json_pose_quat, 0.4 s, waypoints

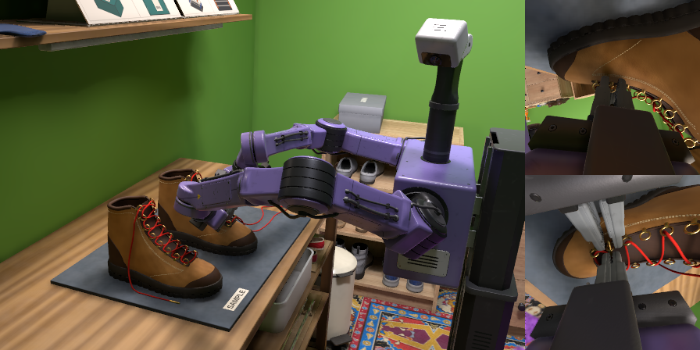R 547 94 109, 37 -6 -93, 91 -18 37, 3. L 558 133 101, 8 -80 -60, 91 -19 37, 12. Base. Camera 58 1267 671, 30 -89 -34, -94 -33 4
{"right": {"position": [0.547, 0.094, 0.109], "rotation": [0.141, 0.759, 0.624, 0.125], "gripper": 0.003}, "left": {"position": [0.558, 0.133, 0.101], "rotation": [0.396, 0.741, 0.499, -0.213], "gripper": 0.012}, "base": [0.000, 0.000, 0.000]}

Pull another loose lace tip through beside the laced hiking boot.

{"right": {"gripper": 0.000}, "left": {"position": [0.559, 0.132, 0.100], "rotation": [0.396, 0.741, 0.499, -0.214], "gripper": 0.000}}
